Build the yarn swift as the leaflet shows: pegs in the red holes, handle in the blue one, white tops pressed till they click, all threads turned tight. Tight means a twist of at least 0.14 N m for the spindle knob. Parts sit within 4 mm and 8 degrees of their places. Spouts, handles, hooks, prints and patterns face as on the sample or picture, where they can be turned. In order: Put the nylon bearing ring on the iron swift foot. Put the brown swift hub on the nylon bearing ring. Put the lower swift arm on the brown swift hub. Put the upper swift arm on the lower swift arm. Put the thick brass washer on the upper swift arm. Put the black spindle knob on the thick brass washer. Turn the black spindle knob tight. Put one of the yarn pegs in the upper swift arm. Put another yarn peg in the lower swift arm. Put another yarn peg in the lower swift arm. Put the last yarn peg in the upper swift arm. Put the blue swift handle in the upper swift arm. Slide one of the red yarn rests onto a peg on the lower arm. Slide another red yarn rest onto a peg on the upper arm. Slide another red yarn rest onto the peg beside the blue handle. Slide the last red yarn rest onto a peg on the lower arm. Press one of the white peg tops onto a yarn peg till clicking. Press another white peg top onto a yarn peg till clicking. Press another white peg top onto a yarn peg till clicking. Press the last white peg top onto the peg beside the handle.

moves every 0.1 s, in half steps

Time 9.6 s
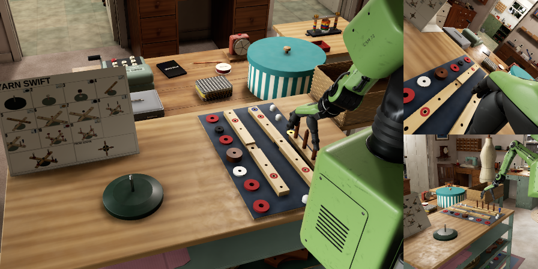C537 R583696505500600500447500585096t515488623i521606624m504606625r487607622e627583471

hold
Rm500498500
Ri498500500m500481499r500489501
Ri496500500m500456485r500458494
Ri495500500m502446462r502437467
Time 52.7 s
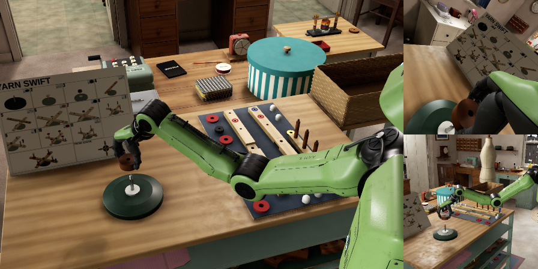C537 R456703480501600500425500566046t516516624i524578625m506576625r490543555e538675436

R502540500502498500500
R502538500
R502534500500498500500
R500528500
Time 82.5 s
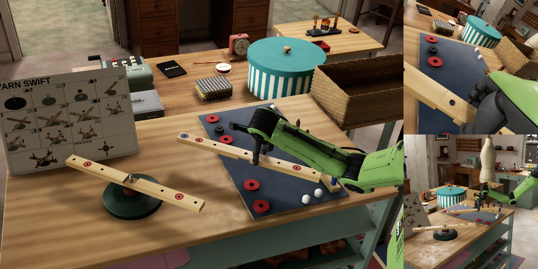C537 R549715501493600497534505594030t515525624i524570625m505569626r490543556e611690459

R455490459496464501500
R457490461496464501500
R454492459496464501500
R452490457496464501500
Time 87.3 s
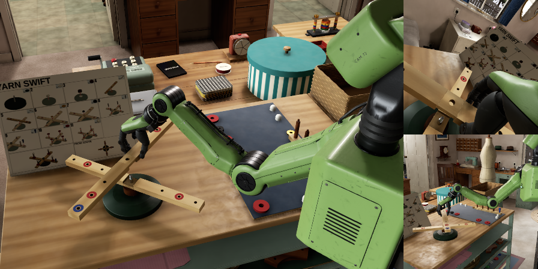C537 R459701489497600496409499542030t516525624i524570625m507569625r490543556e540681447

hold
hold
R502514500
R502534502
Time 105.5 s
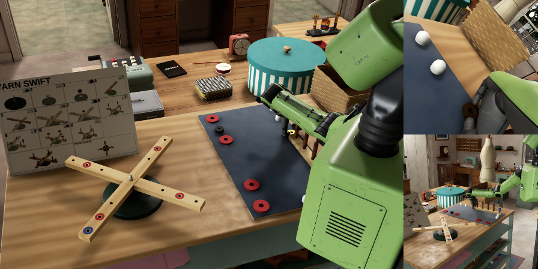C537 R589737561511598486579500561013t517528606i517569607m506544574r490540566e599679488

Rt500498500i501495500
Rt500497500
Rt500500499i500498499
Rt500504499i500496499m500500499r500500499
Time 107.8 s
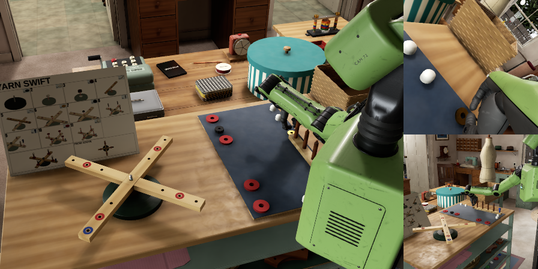C537 R589731561509598484587501550000t517536606i518557608m506544574r490540566e597676490

Rt500503500i500495500
Ri500495500
Rt500502500i500496500
Rt500490500i499512499
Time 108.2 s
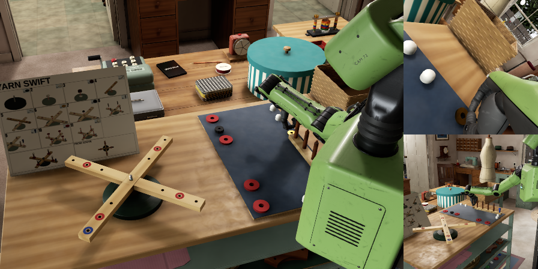C537 R589731561509598484587501550000t517538606i519553608m506544574r490540566e597676490

Rt499483501i497521499
Rt499485500
Rt500490500
hold
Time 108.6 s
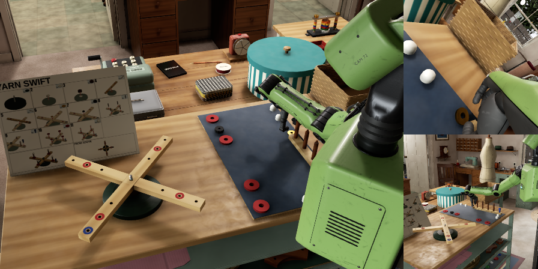C537 R589731561509598484587501550023t517521607i516573607m506544574r490540566e597676490

Rt500498500i500501500
hold
hold
R500512498500496500500
R502524498500494500500
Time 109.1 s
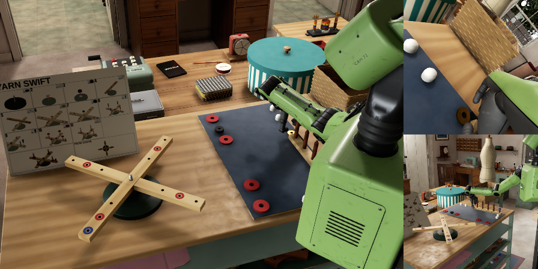C537 R589733561509598484586501552024t517520607i516574608m506544574r490540566e597677490

R504526499500492500500
R502522498500492500500
R500518498500492500500
R500516500500492500500
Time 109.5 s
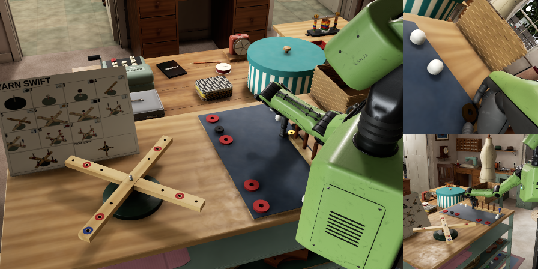C537 R589737561510598484582501557024t517520607i516574607m506544574r490540566e598679489

hold
hold
hold
Rt500505500i500496501
hold
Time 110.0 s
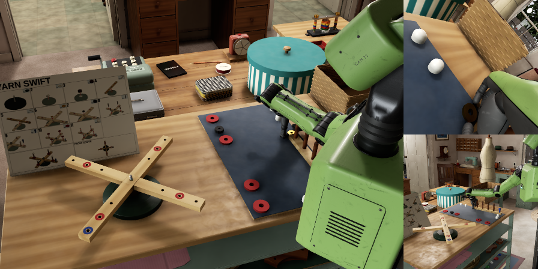C537 R589738561510598485582500558023t517521607i517573607m506544574r490540566e598679488

Ri500496501
Rt501502500i501495501
Rt501502500
hold
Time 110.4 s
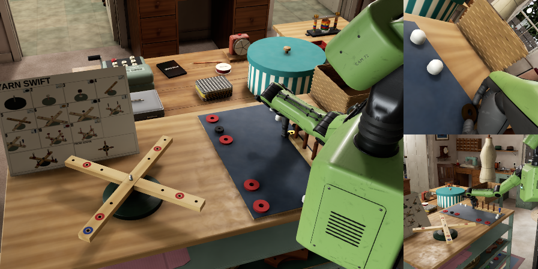C537 R590737561510598485582500557017t517525607i517570608m506544574r490540566e598679488

Rt500502500i500495500
Rt500502500
Rt500502499i501495500
R496506497t500498499
Rt500499500i500499500
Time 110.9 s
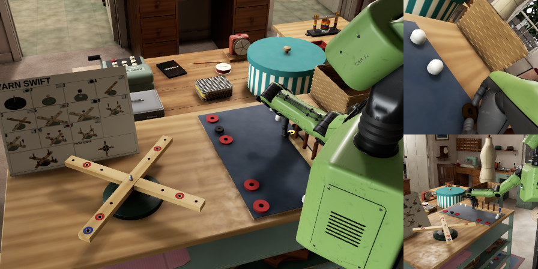C537 R590737561510598485582500557014t517526606i518567607m506544574r490540566e598679488

Rt500502499i500498499m500500498r500500498
Rt500504499i500496499m500500497r500500497
Rm500500497r500500497
Rm500500497r500500497
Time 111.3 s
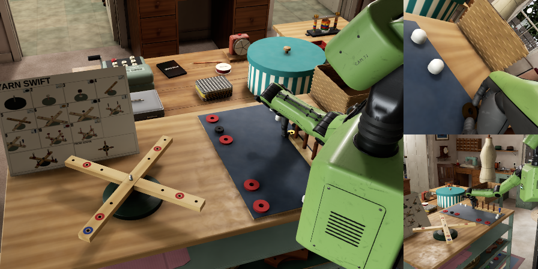C537 R590738561510598485582500558013t517528606i517567607m506544571r490540563e598679488

Rm500500497r500500497
Rm500500497r500500497
Rm500500497r500500497
Rm500500497r500501498
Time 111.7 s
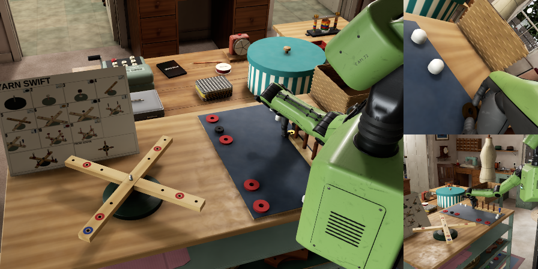C537 R589738561510598485582500558012t517528606i517567607m506544567r490540559e598679488

R494504501502498502500
R489504506504494503500
R484504512505492505500m500501499r500501499
R482504513505494505500
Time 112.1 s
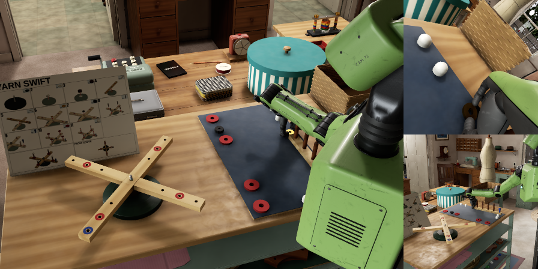C537 R588738563509599488580500561013t517528606i517567607m506544565r490542558e599679488

R482504513507498507500
R482504513511502508500
R482504513513504508500
R484504512511506510500
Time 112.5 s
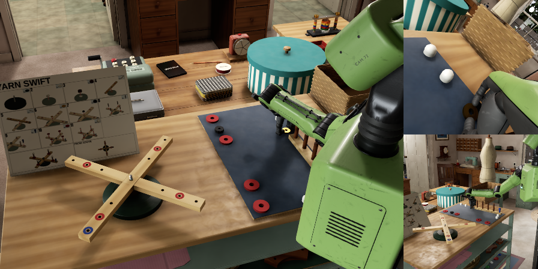C537 R584738565503600496581500559013t517528606i517567607m506545565r490542558e598680488

R486504510509506507500
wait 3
Rt501504499i501495498
R498506500t501506499i501492498m500500499
Rt501507498i501492497r500501499
Rm500500499
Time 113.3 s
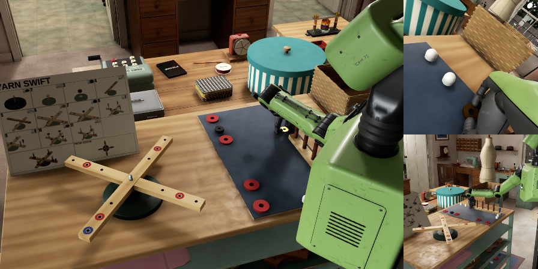C537 R583738567500600499582500558013t517528606i517567607m506545564r490543557e598680488

R498500500500502500500m500500499
R498494500500504500500r499500499
R498486500500506500500t501506499i501493498
R500480500500508500500t501503499i501496499
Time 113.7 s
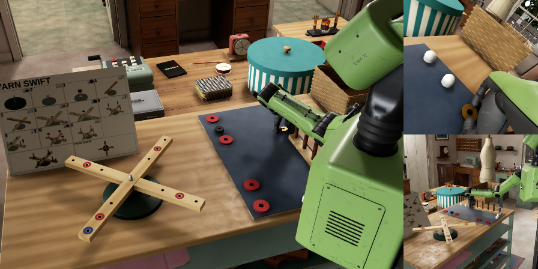C537 R582736567500600499584500555013t517528607i517566607m506545563r489543556e598679488

R500474500500510500500
R500474500500510500500m500500501r500500501
R500484500t500504499
Ri500498500m500500501
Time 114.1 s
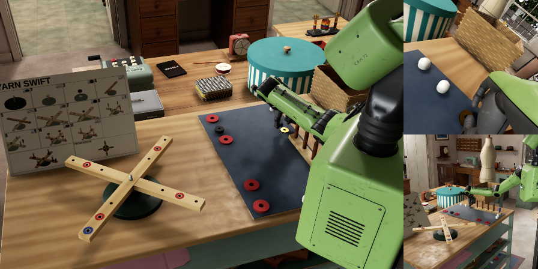C537 R582732567500600499586500550008t518531605i518563606m506545564r489543557e597678489

Rt500503500i500497500
Rt500502501i500497502m500499510r501497509
Rt499503501i500497502
Ri500496501
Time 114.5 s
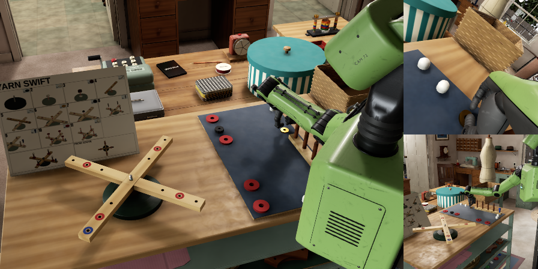C537 R583732567500600499586500550002t517534607i518559608m506543573r490540565e597678489

Rt500503500i501495500
Rt500503500i501494500
Rt500503500i500495500
Rt500499500i500498500
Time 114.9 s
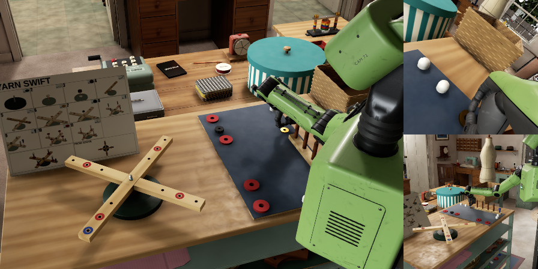C537 R583732567500600499586500550000t517537607i519553609m506544574r490540566e597678489

R490492499498496500500t500491500i498513499
R474480496498490500500t499485499i497521499
R460478494498480502500t499486500i498518499
R453488493496470499500
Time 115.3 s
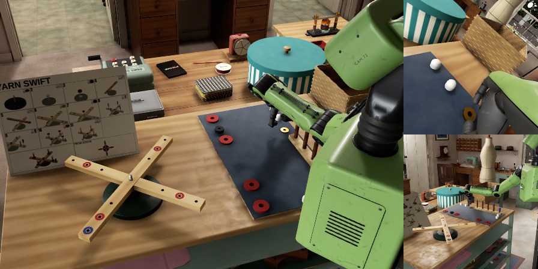C537 R576729566500600497580502560021t516522606i517573607m506544574r490540566e597678489

R449496492498464500500t500496500
R447498492500464502500
R447498492500464500500
R449498492502462500500
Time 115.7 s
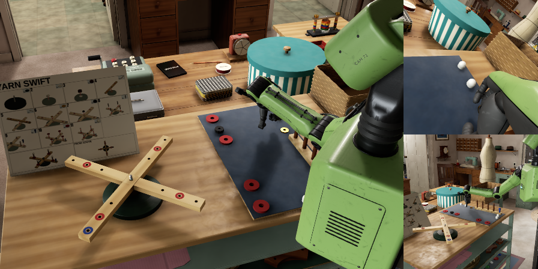C537 R565728564501600497561502580024t517520606i517574607m506544574r490540566e596681487

R451498493504464501500
R454500495504470501500
R468500497502478500500
R486500498
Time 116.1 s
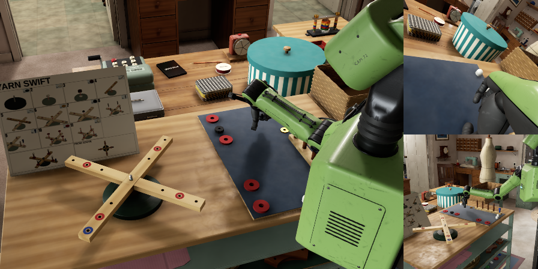C537 R557728563501600499543500590024t517520606i517574607m506544574r490540566e595683485

R496500499
hold
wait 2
B500500498
B500500487
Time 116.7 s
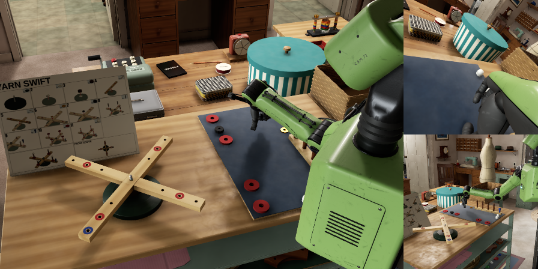C537 R557728563501600499544501590024t517520606i517574607m506544574r490540566e595683484

B500500470
R504500501 B500500456
B500500454
B500500465
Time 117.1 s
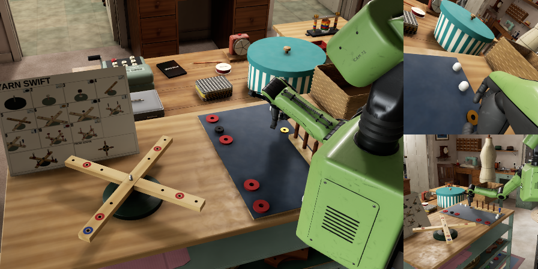C537 R579728565501600499553501585024t517520606i517574607m506544574r490540566e607683483

B500500484
R494500499
hold
hold
